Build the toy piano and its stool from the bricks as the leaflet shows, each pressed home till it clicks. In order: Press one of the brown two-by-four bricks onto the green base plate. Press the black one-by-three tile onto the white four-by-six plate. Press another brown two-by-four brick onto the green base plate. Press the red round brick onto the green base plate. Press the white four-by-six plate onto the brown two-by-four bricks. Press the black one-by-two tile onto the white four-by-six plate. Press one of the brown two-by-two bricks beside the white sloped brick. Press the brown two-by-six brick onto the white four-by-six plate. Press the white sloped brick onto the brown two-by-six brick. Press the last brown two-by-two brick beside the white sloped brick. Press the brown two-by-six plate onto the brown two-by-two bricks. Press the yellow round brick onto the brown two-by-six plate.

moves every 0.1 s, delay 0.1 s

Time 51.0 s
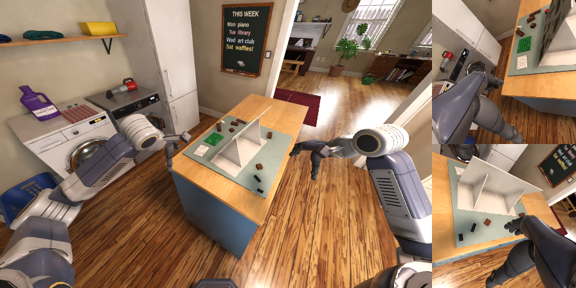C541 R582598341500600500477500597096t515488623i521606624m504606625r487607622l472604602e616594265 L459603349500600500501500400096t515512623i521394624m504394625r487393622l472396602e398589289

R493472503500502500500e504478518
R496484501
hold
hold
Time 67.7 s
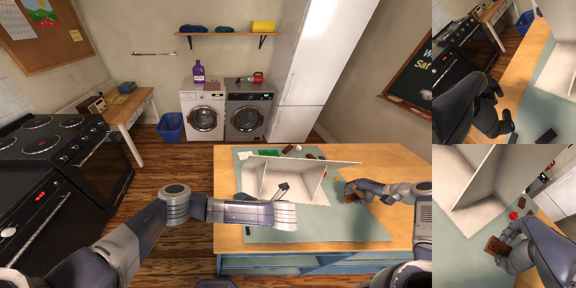C541 R655651333499600500479500598025t515527624i523567625m505567625r490542556l478542551e612606252 L535651318509599514580501440016t517475606i517432607m506456574r490460566l479461559e475600298

L534521484502488498500
L526516488501491498500
L516510492501494498500
L506504496
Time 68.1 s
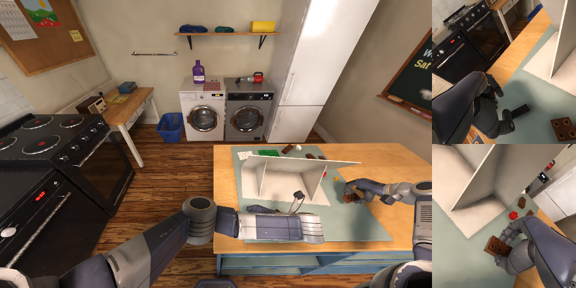C541 R654651333499600500479500598025t515527624i523567625m505567625r490542556l478542551e612606252 L547658313509598517588500452015t517475607i517432607m506457575r490460566l479461559e490600289

hold
hold
hold
hold
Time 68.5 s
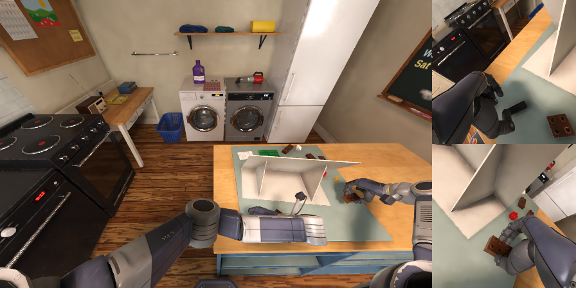C541 R654651333499600500479500598025t515527624i523567625m505567625r490542556l478542551e612606252 L548658312510598518588500453015t517475607i517432607m506457575r490460566l479461559e491600288

hold
L499499498
L498499498
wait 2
L499499499
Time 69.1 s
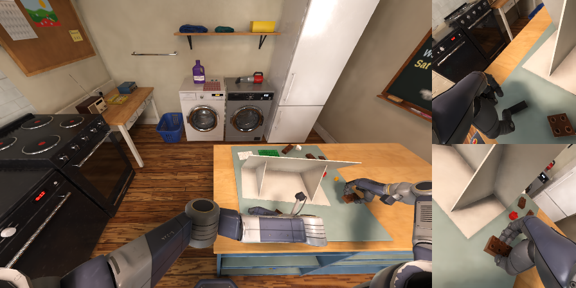C541 R654651333499600500479500598025t515527624i523567625m505567625r490542556l478542551e612606252 L547658312510598518588500453015t517475607i517432607m506457575r490460566l479461559e490600288

L499500499
L500507499
L502516500
L502518500
L501517499
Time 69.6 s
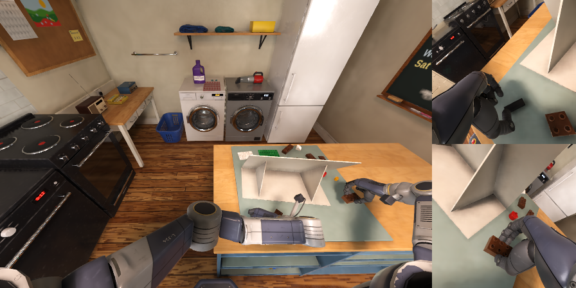C541 R654651333499600500479500598025t515527624i523567625m505567625r490542556l478542551e612606252 L548663312509598518588500453015t517475607i517432607m506457575r490460566l479461559e492601287

L500516499500500500500
L499515499
L499509499
hold
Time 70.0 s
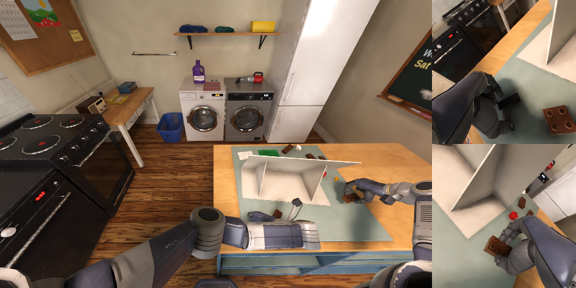C541 R654651333499600500479500598025t514527624i523567625m505567625r490542556l478542551e612606252 L549670313509598517588500453015t517475606i517432607m506457575r490460566l479461559e493602283

L498500499
Lt500495500i500504500
hold
Li500505500
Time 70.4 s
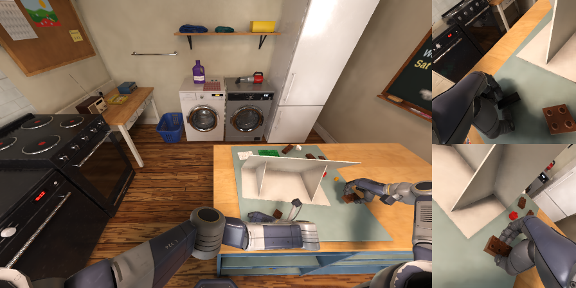C541 R654651333499600500479500598025t514527624i523567625m505567625r490542556l478542551e612606252 L549670312510598517588500453011t517472606i517435607m506457574r490460566l479461559e493602283

Li500505500
Lt500498500i501505500
Lt500498500i501505500
Lt500497500i501505500
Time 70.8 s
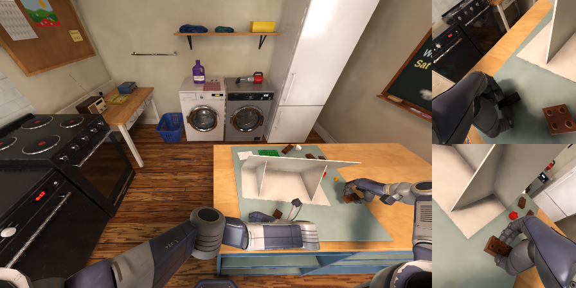C541 R654651333499600500479500598025t514527624i523567625m505567625r490542556l478542551e612606252 L549670313509598517588500453006t518470606i518440608m506457574r490460566l479461559e493602283

Lt500496500i500505500
Rt504538483m500480491r500501500 Lt500500499i500501500
Lt500498499i500502498m500500499r500500499l500500499
Lt501495498i501504497m500500497r500500497l501500497
Lt501494498i501505497
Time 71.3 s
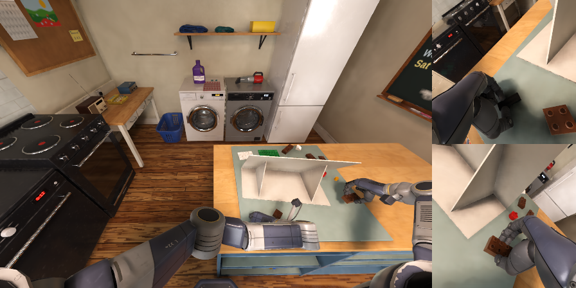C541 R654651333499600500479500598025t515527624i523567625m506567625r490543556l478542551e612606252 L549670312509598517588500453004t518468606i518442608m506457573r490460565l479461558e493602283

L499498500t500495498m500500497r500500497l501499497
L499495500m500500497r500500497l501499497
L499492499m500500497
L499490499m500500497r500500497l500500498e501494504
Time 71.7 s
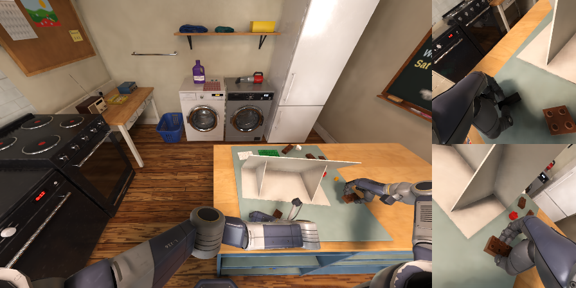C541 R654651333499600500479500598025t515527624i523567625m506567625r490543556l478542551e612606252 L549669313509598517588500453004t518468607i518441608m506457570r490460561l479460555e493602284

L499486499e501493506
L499478499t500496497m500500497r500499497l500500498
L499473499
L499472499m500500497l500499498
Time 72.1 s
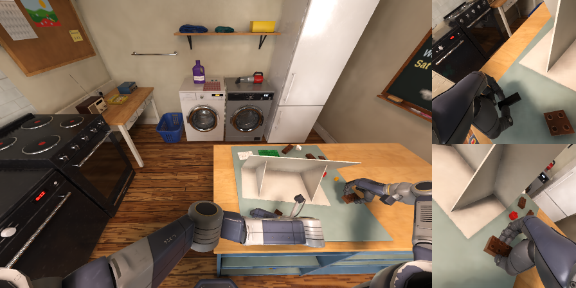C541 R654651333499600500479500598025t515527624i523567625m506567625r490543556l478542551e612606252 L549660313509598517588500453004t518467606i518441608m506456566r490459558l479460552e492599287

L499477499m500499497r499499498
L499488499t500498498i501505497
Lt499500499i500503499m500499499r499498499l500499500
Lm500500501r500499501l500500501
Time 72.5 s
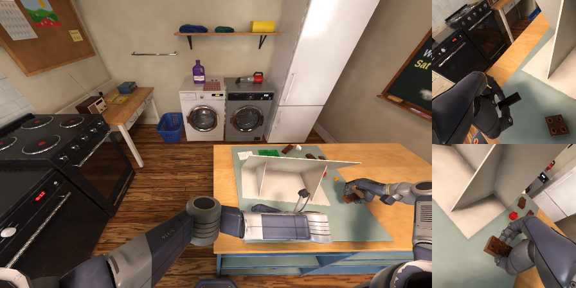C541 R654651333499600500479500598025t515527624i523567625m506567625r490543556l478542551e612606252 L549654313509598517588500453004t518467606i518441608m506455563r490458556l478459551e491598289

Lm500500503r500500502l500500502
Lr500501502
Le501506494
Lt500498499i501504498r500500501l501500501e501513488
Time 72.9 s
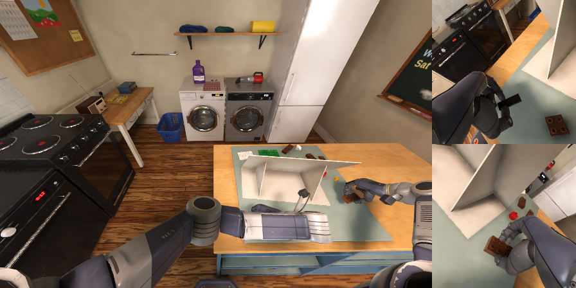C541 R654651333499600500479500598025t515527624i523567625m506567625r490543556l478542551e612606252 L549654313509598517588500453005t517468606i518441608m506456566r490458558l478459553e491598289

Le501515486
Le502513486
Le502512486
Le503511485
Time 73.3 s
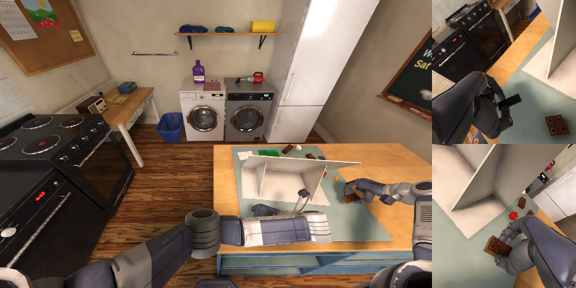C541 R654651333499600500479500598025t515527624i523567625m506567625r490543556l478542551e612606252 L549654313509598517588500453004t518468607i519441608m506456566r490458559l479459554e491606282

Le503510485
Le504509485
Le504509484
Le504508484
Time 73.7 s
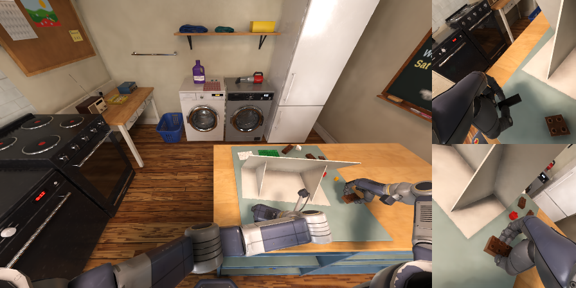C541 R654651333499600500479500598025t515527624i523567625m506567625r490543556l478542551e612606252 L549654313509598517588500453004t518468607i519441608m506455566r490458559l479459554e492610275

L494499499500504500500
R499499498 L488498501500509501500
R498499486500499499500 L481497502500513501500
R497498470 L476496503500517501500m500500501
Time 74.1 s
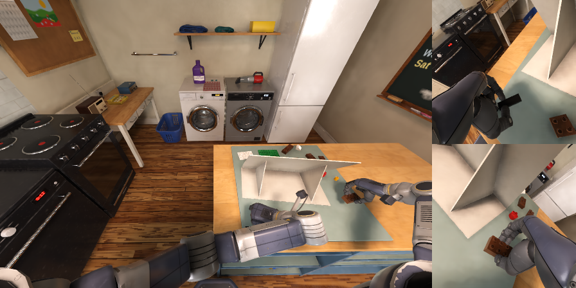C541 R654651331500600500478500598025t515527624i523567625m506567625r490543556l478542551e611607250 L544654313510598515582501442004t518468607i519441608m506456566r490458559l479459554e486616274

R489498460501498500500 L474496502499518502500
R477498457500497500500 L475497502499518502500t500497498i501505497
R463498468500497500500 L476497502499519502500i501506497m500500499r500500499l500500499
R451497485500497501500 L475496503499519502500t500496498m500500497r500499498e469516489
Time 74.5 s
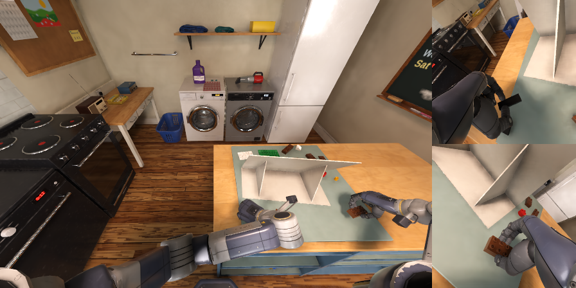C541 R645650315501600501475499597025t515527624i523567625m506567625r490543556l478542551e603616237 L533652315512599511562501421004t518468607i519441608m506456567r490458559l479459553e470624275

R445497497499497501500e467526498 L475496504500518501500t500495497i501507496l500499498e470515486
R444497501499497500500e462527507 L475497504500518501500r500499498
R444497502500497500500e460525510 L475497503499519502500t500494497m500500499
R445496502500497501500e462520508 L476496503499519502500
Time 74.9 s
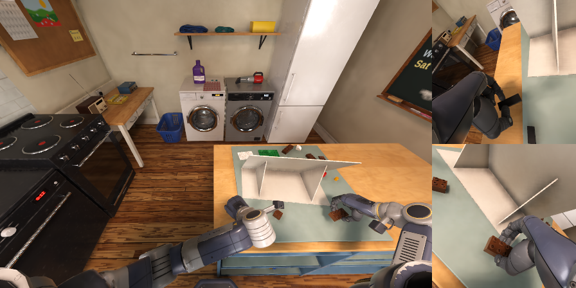C541 R625650315501600501471500596025t514527624i523567625m506567625r490543556l478542551e591625236 L524651316512599507540501408004t518468607i518441608m506456564r490457557l478458552e460629270

R445497501e465515503 L476496502500518502500m500499499
R445497501499498500500 L476497502500518502500
R445496501500497500500 L476497503499519502500
R444497501500497501500 L475497503499519501500
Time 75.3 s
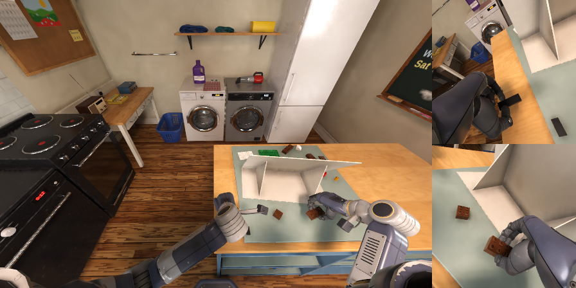C541 R598648316501600501467500594025t514527624i523567625m506567625r490543556l478542551e570634238 L513649318510599501509501400005t518468607i518441608m506455563r490457557l478458551e448634258

R445497502500497501500 L475497503500518501500
R445497502500497500500 L475496503501518502500
R445497501 L476496502501519502500
R445497501499498500500 L476496502501519502500
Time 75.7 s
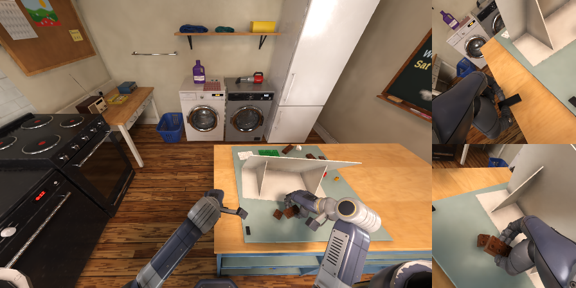C541 R573647317500600501464500593025t514527624i523567625m506567625r490543556l478542551e552636238 L502648320508600499480501402005t518468607i518441608m506455563r490457557l478458551e444636246

R445496501499497500500 L476497502501519502500
R446497501500497501500e467495493 L476497502501519501500
R446497501501497501500 L476496503501519501500
R446497502 L476496503501519502500
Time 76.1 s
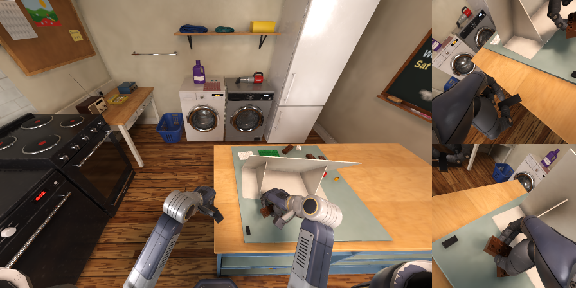C541 R549646318500600500460500592025t514527624i523567625m506567625r490543556l478542551e538634235 L492646321506600498453501412005t518468607i518441608m506455563r490457557l478458551e445636241

R445497501500498500500e487496489 L476497502501519502500
R446497501500497500500e494498492 L476497502501519502500
R447497501500497500500e498499496 L476496503501518502500
R446497502500497500500e488496499 L477496503501518502500
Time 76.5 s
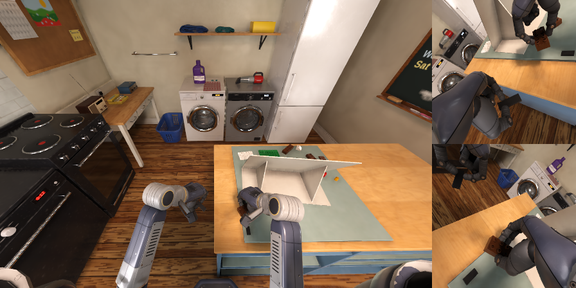C541 R525645319500600500456500590025t514527624i523567625m506567625r490543556l478542551e535633231 L481645323503600499430501428005t518468607i518441608m506455563r490457557l478458551e444636245

R447498506e476493504 L477497502501519502500
R448497511500498501500e468490509 L477497502501518502500
R458497524500497501500e460486519 L482497502500514501500
R471498538501496500500 L488498501500510501500
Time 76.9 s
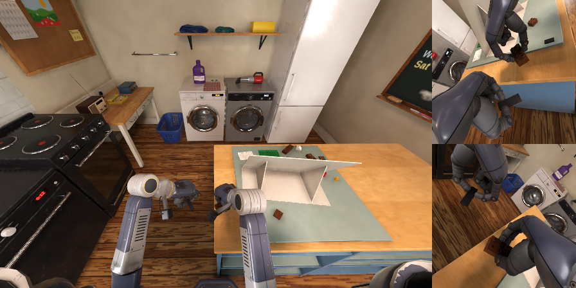C541 R505644323500600499454501589025t514527624i523567625m506567625r490543556l478542551e525630233 L472644324501600500415501447005t518468607i518441608m506455563r490457557l478458551e442635250

R486498541501497500500e461478532 L494499500500506501500
R496498534501498501500e465476526 L499499499500502500500
R501499519e478484515
R502500505
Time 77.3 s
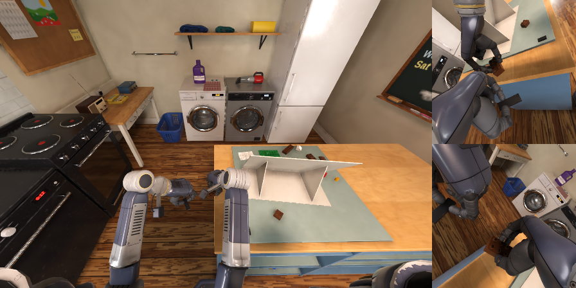C541 R500643339500600499451501587025t514527624i523567625m506567625r490543556l478542551e506619247 L470643324500600500412500453005t518468607i518441608m506455563r490457557l478458551e441635252

hold
R501500498501500500500
hold
hold
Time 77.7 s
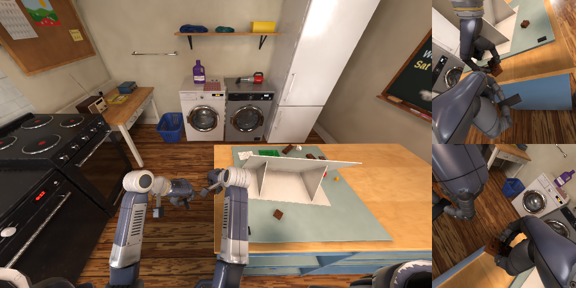C541 R500643340500600500450500587025t514527624i523567625m506567625r490543556l478542551e506619247 L470643324500600500412500453005t518468607i518441608m506455563r490457557l478458551e440635252

hold
R501500499
R502501499 L502500499
hold
hold
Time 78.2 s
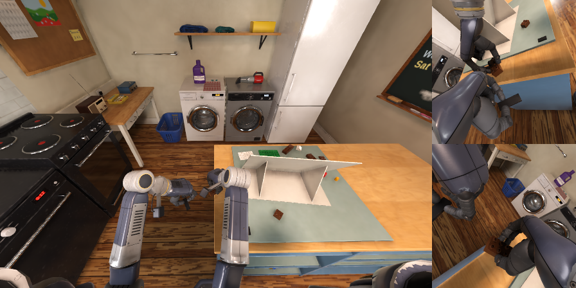C541 R500644340500600500451500587025t514527624i523567625m506567625r490543556l478542551e506619247 L470643324500600500412500453005t518468607i518441608m506455563r490457557l478458551e441635252

hold
B500500499
B500503495
B499507488
B499511481
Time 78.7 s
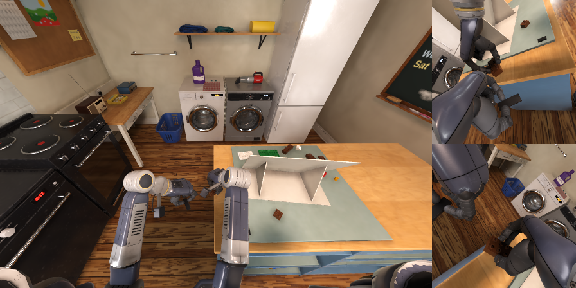C541 R500644340500600500451500587025t514527624i523567625m506567625r490543556l478542551e505619247 L470643324500600500412500453005t518468607i518441608m506455563r490457557l478458551e440635252

B499514475
B498518468
L500500500 B498521462
B498525456
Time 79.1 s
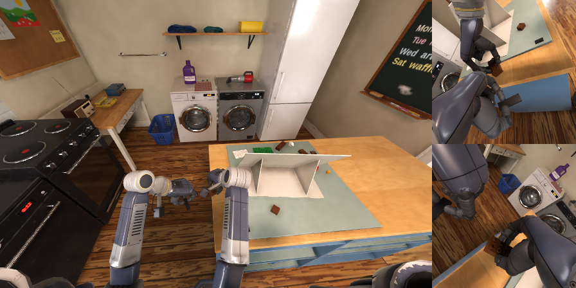C541 R500644340500600500451500587025t514527624i523567625m506567625r490543556l478542551e505619247 L470644324500600500412500453005t518468607i518441608m506455563r490457557l478458551e439635253

B498528450
B498531444
B498534439
B498536435
